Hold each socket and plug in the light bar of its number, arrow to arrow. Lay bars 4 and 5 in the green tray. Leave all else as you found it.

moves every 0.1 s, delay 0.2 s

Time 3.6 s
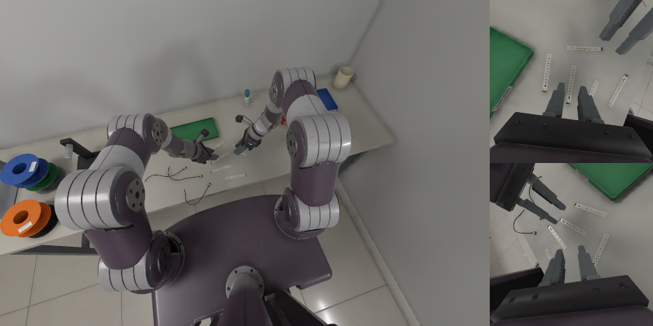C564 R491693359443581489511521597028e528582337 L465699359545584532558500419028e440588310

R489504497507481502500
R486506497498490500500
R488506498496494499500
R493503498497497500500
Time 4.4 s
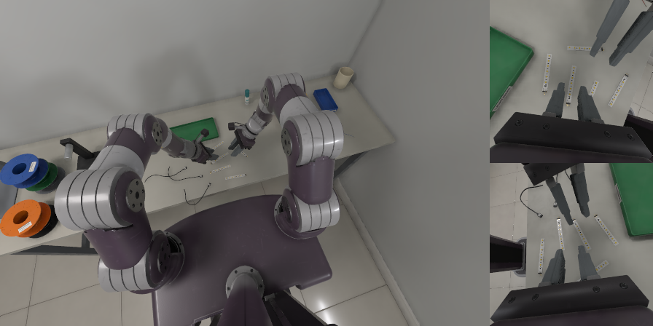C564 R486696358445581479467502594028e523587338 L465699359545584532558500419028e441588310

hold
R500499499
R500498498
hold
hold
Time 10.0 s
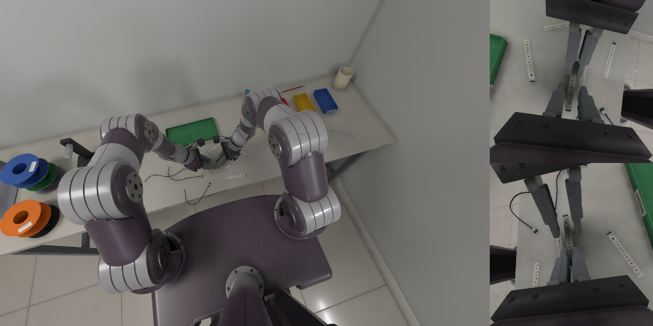C564 R470708352445581479467502594011e512598337 L460704349551585516533498406028e434592313

R522493507501503499500 L485489483501508501500
R521494507501503499500 L484493480501510502500
R517495506501503499500 L486497480500510502500
R512497504 L489499482500508502500
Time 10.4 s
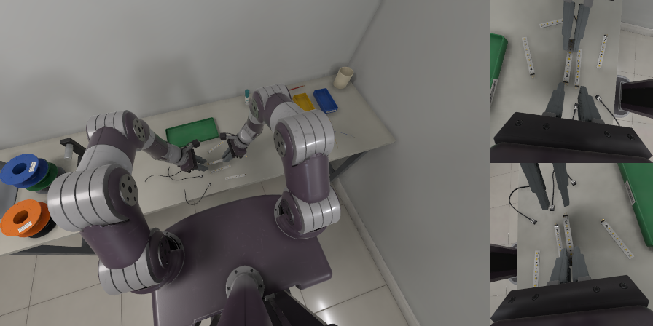C564 R479705355444581483471501596011e519594338 L453700343550586512524500403028e430586310

L491500486500507502500
L494500490500505501500
R500499499 L498500495
hold
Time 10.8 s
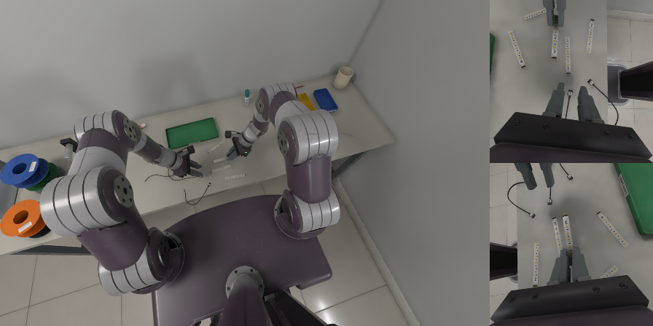C564 R482705356445582484473501596011e521594338 L449700338549587507514501401028e427585309

hold
hold
L502507500500500501494
L503515500
L504519500499500500500
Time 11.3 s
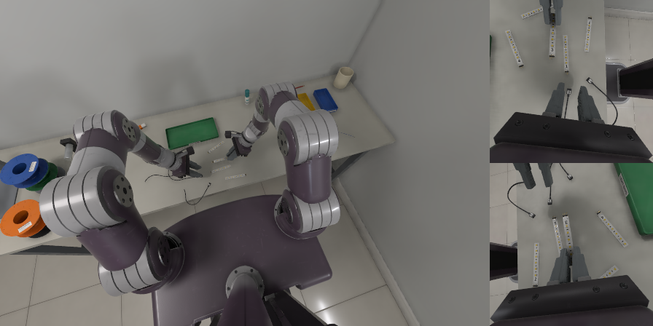C564 R482705356445582484473501596011e521593338 L449700338549587507513500401028e427585309

L503518501
L502515500
L501511499
L500506499
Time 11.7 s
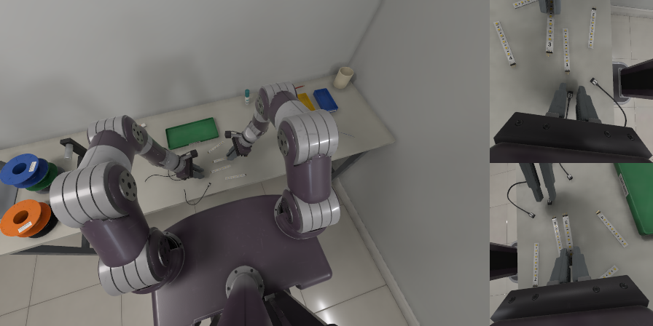C564 R482705356445582484473501596011e521593338 L451708338549587506513499401022e428592311

L500503499
hold
hold
L500500499500500500478
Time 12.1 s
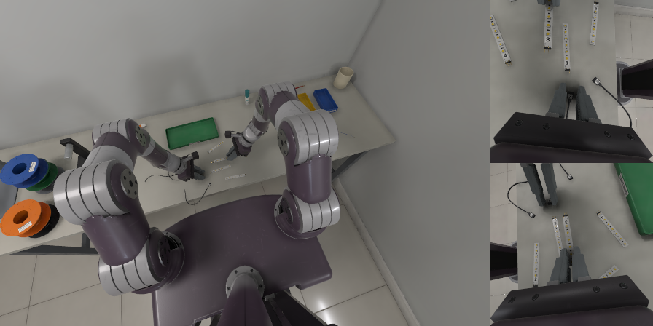C564 R482705356445582484473501596011e521593338 L451711338549587506513499401022e427595312

hold
hold
hold
hold
hold
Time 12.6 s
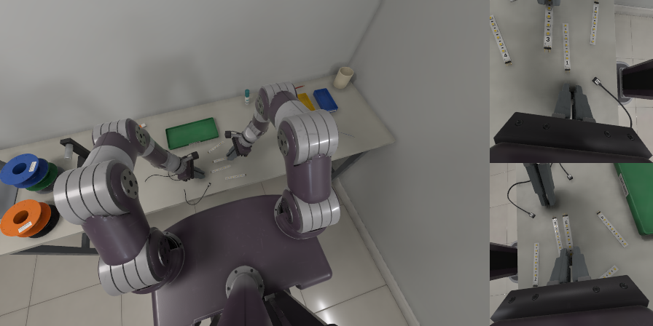C564 R482705356445582484473501596011e521593338 L450711338549587506513499401011e427595312

R494502497501500500500 L500493504500498500500
R487505495 L499487509500496500500
R483506493 L498486513500493500500
R483505492 L498490515500492500500
R485503493 L498492515501493500500
R489501494 L499495512501495500500
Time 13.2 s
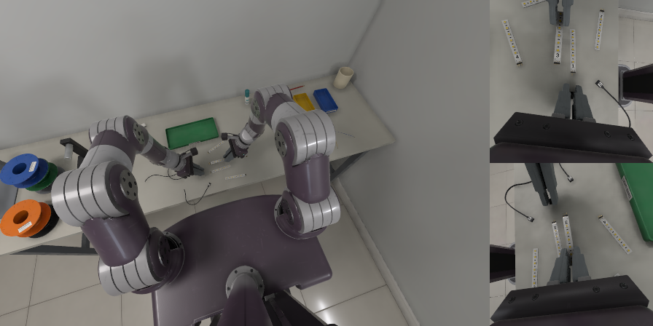C564 R477707354445582484473500596011e516596337 L450707342548587510521499402011e428592312

R494500496 L500497506500497500500
R498499497
hold
hold
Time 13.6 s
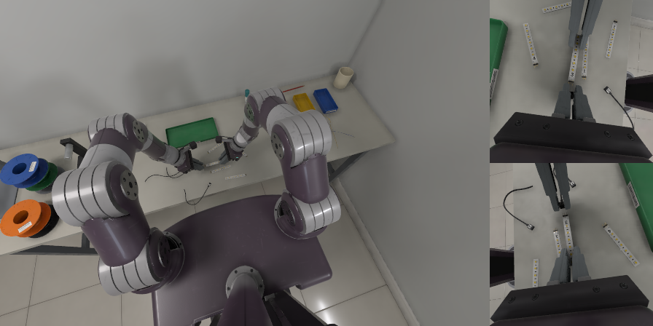C564 R473708353445582484473500596011e514596336 L450705347548587513527500404011e428591312

R498500498500500501500 L500499500
R497501496499501502500
R496500496
R497499498
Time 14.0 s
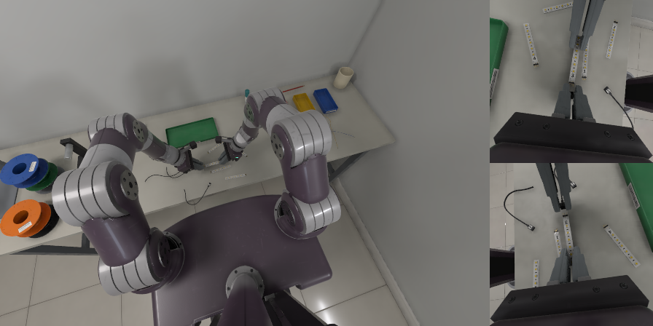C564 R472708352444581484473500596011e513597336 L450705347548587513527499404011e428591312

R497499498
R498499498
R498499499
R498499499
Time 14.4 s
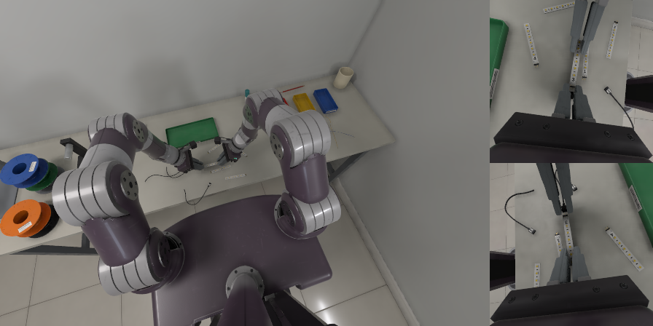C564 R471708351443581484474500596011e513597335 L450705347548587513527499404011e428591312

R497499498
hold
hold
hold
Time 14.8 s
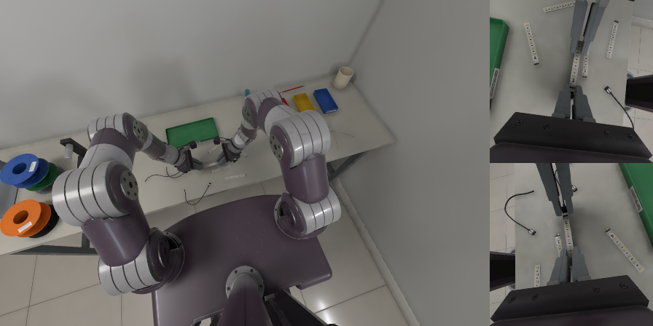C564 R470708351444581484474500596011e512597335 L449705347547587513527500404011e428591312

R501500500
R502499500
R502499500
R500499500
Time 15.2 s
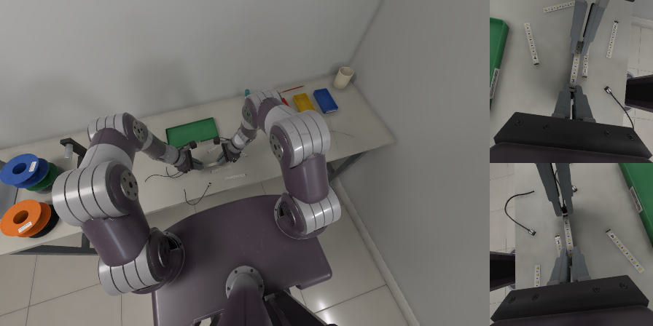C564 R470708351443581484473501596011e512597335 L450705347548587513527500404011e428591312

R498499499
hold
R497499498
R496499498
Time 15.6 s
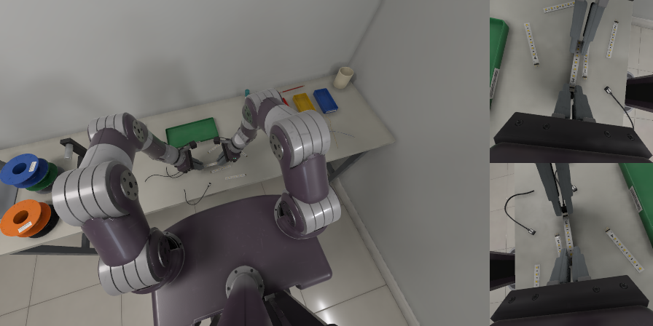C564 R470708351444581484473501596011e512597335 L449705347547587513527500404011e428591312

R496499498
R496499498 L502499499
R496499498
R495500498
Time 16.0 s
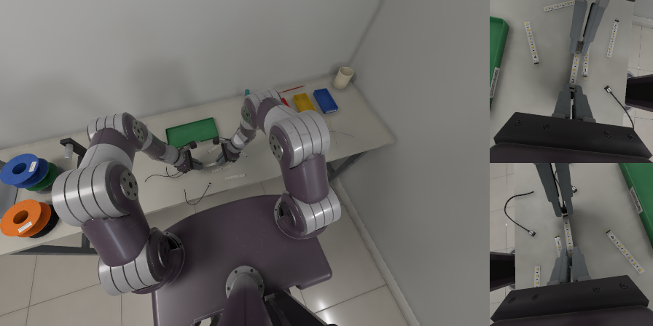C564 R470708351444581484474501596011e512597335 L449705347547587513527500404011e428591312

R494500497
R494499497
R494499497
hold
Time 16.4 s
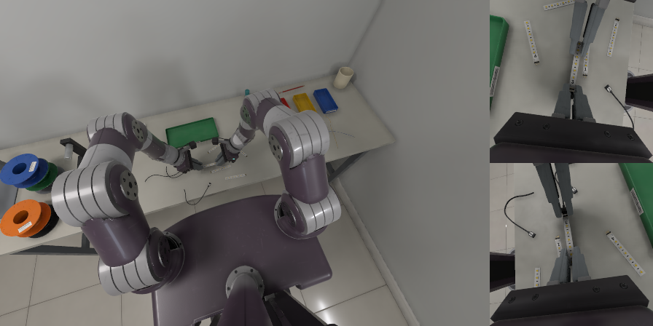C564 R469708351444581484474501596011e511597335 L449705347546588513527500404011e428591312

R495500498
hold
hold
R500499499
R503499500
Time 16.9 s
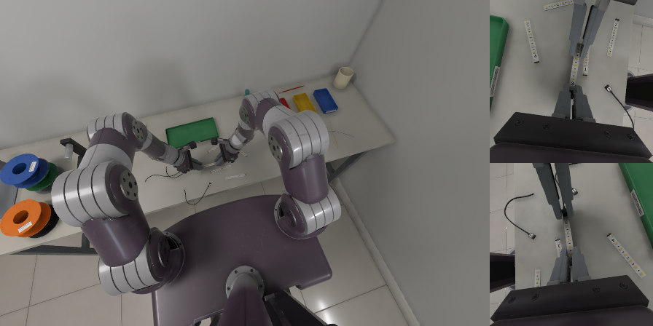C564 R468708351444581484474501596011e511597334 L449705347546588513527500404011e428591312

R504500500
R503500500
R502499500
R502499500
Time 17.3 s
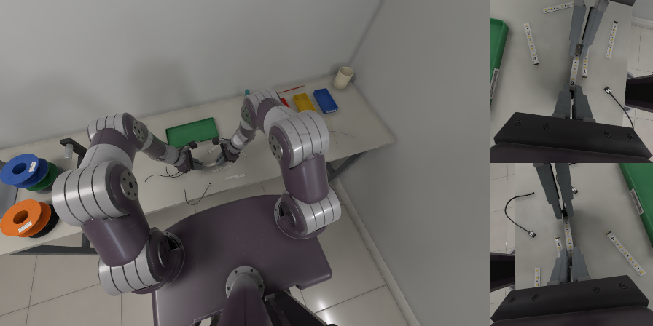C564 R469708351443581484473501596011e512597335 L450705347548587513527500404011e428591312

hold
hold
R501499500500500500517
hold
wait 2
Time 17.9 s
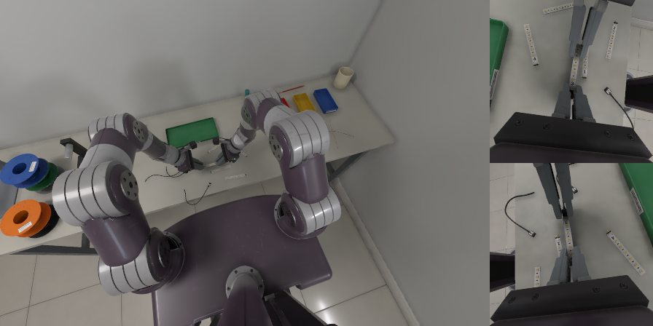C564 R469708351443581484473501596019e512597335 L450705347548587513527500404011e428591312

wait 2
R504495500 L500501500500498500500
R509488502 L500504500501495500500
R513485503 L500506500501493500500
R514487503 L500507500501492500500
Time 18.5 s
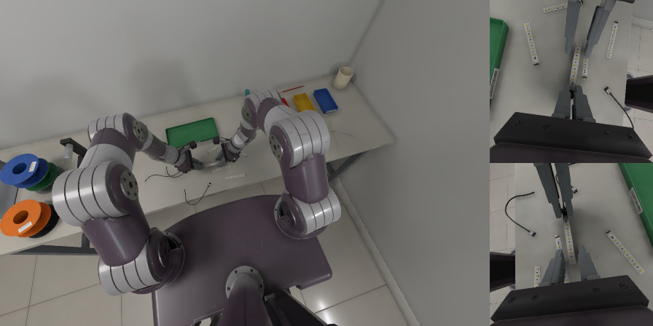C564 R471707351443581484473501596028e513595335 L450706347548587514529499404011e428592312

R511491502 L500509500501493500500
R505495501 L500510499500495500500
L500507499500497500512
hold
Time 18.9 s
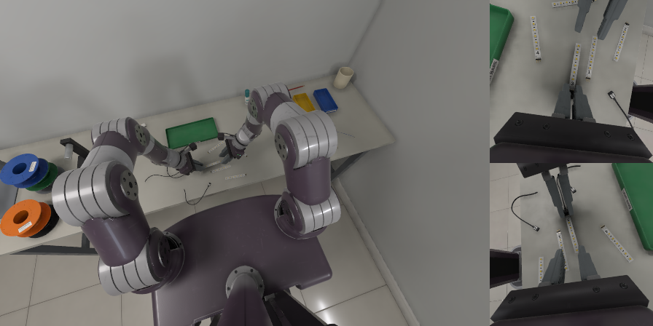C564 R475702353443581484474500596028e516591336 L449710347546587520539500408011e428595311

hold
hold
hold
hold
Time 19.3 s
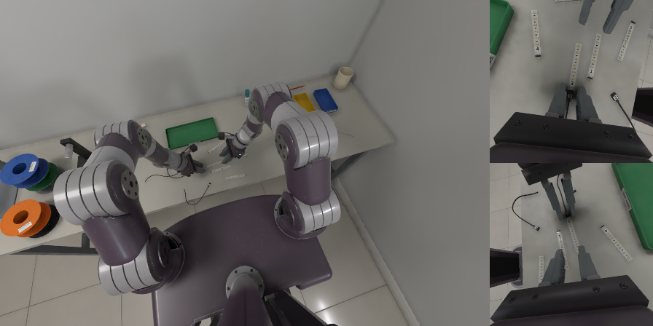C564 R475702353443581484473501596028e516592335 L449711347546587520540500408023e428596311

R504494499500498502500 L505492499
R507489499499496505500 L511484498500501500505
R509488499499496505500 L519481497500502500500
R507490499499497504500 L526483497500503499500
R504494499499498503500 L528486497500503499500
R501497499 L526488496500503499500
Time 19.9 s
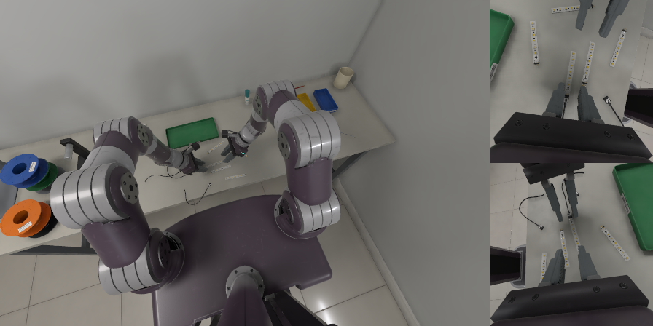C564 R478699353440578481470500595028e520590336 L454706347546587520539500408028e432591310

L522490497501503499500
L517492497
L509495498500501500500
hold
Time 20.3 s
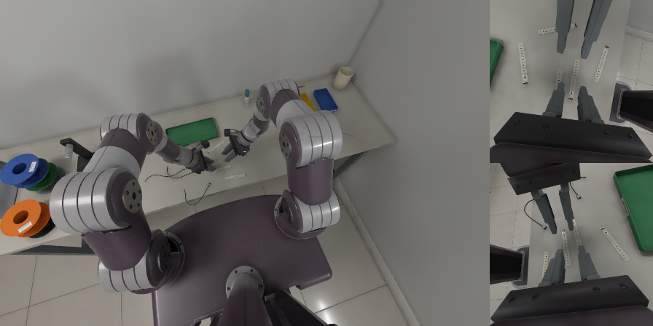C564 R478697353438576479468500595028e521590337 L465701345547586518535500406028e439586309

hold
L500499499
L500500499500500500494
L502507499
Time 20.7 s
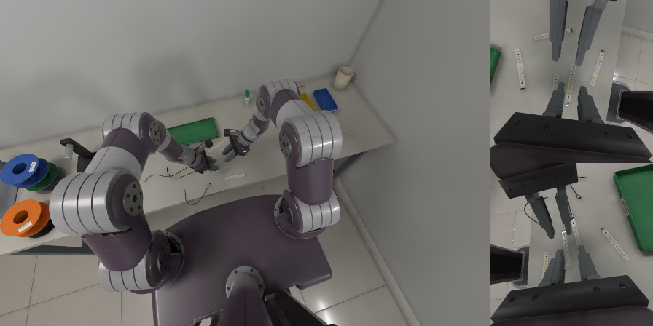C564 R478697353438576479468500595028e521590337 L467700345547586518534500406028e440585309

L503515500500501499500
L503518501
L502518501
L502515499
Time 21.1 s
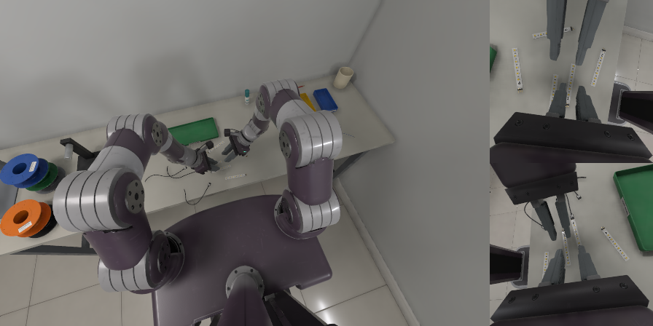C564 R478697353438576479468500595028e521590337 L468703345548586517534500406022e441589310

L501511499
L500506499
L500503500
hold
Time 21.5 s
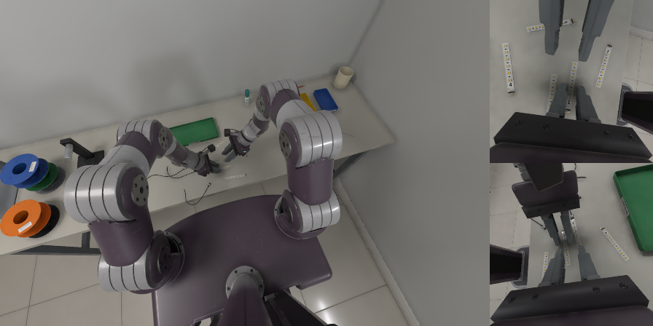C564 R478697352438576479468500595028e521590336 L469710345549586517533499406022e441595311

L500500499
hold
L500500499500500500478
hold
hold
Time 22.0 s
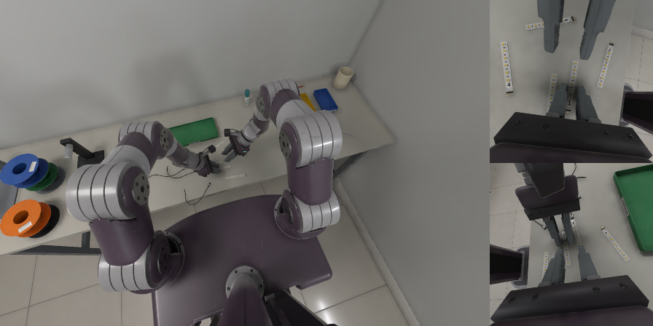C564 R478697353438576479468500595028e521590337 L469711346548586517533500406022e441596312

hold
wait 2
R493503497 L497492499500500499500
R485506495 L492485499501500497500
R483506494 L486484500502501495500
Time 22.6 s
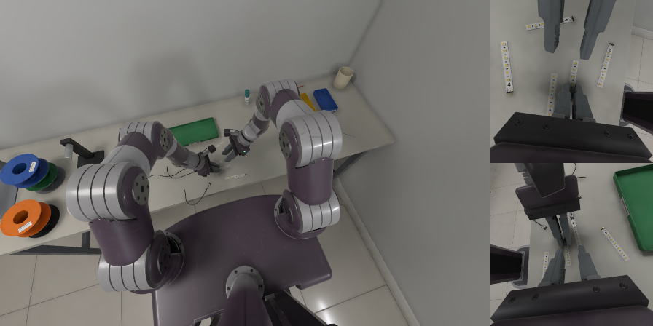C564 R478697353438576479468500595028e521590337 L468711346548586517533500406011e441596312

R486504494 L482488500503502493500
R492502496 L483491501503501493500
L486494501502501495500
L493497500501501497500
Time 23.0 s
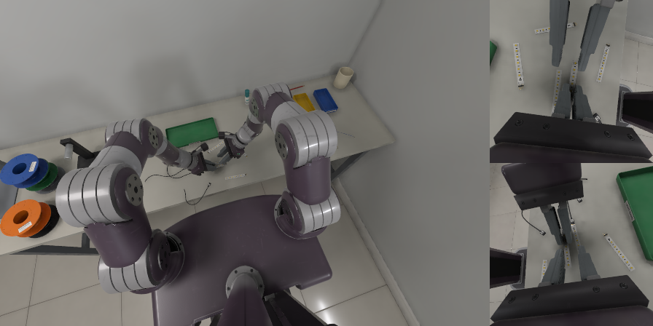C564 R472700351438576479468500595028e516593336 L463706346554582519532500405011e435593310

L498499499500500499500
hold
hold
R497504496498501500500
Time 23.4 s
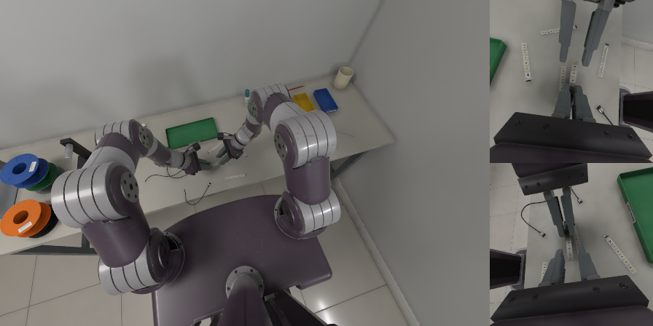C564 R472700351438576479468500595028e516593336 L459704346559579519532500405011e430594310

R493509494496501501500
R492510493
R493509495
R496505496
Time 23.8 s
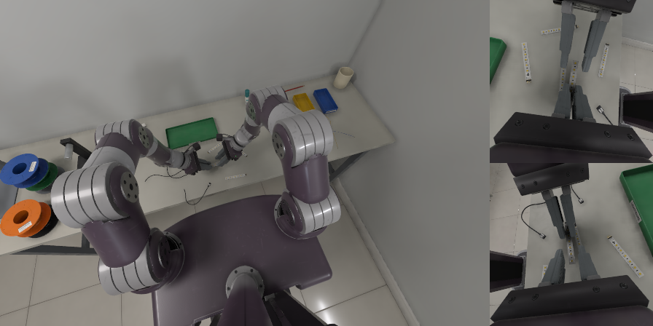C564 R469704349437574477469503595028e514596336 L459704346558579520532500405011e430594310

hold
hold
R500499500500500500472
hold
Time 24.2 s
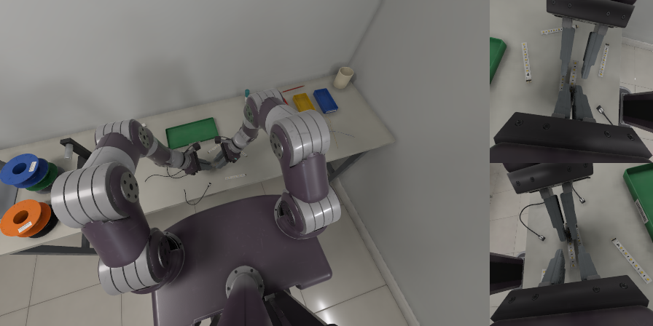C564 R468705348437575477469503595028e513598336 L459704346558579520532500405011e430594310

hold
hold
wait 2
L500499499500500500517
hold
